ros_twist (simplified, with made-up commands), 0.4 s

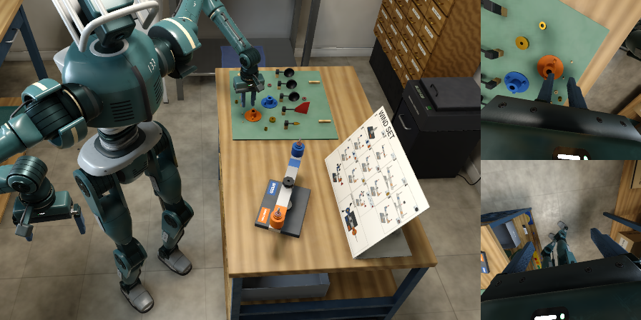R 257 -386 300, 0 -1 -100, -62 -78 1, 110. L 136 490 90, 2 1 -100, -59 -81 -1, 27. Base. Camera 931 -548 1182, -42 53 -74, 76 65 4

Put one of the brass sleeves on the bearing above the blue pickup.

right_twist: {linear: {x: 0.000, y: 0.000, z: 0.000}, angular: {x: 0.00, y: 0.00, z: 0.00}}
right_gripper: {position: 0.110}
left_twist: {linear: {x: -0.187, y: 0.087, z: -0.061}, angular: {x: 0.00, y: 0.00, z: 0.18}}
left_gripper: {position: 0.027}
cmd_vel: {linear: {x: 0.000, y: 0.000}, angular: {z: 0.000}}
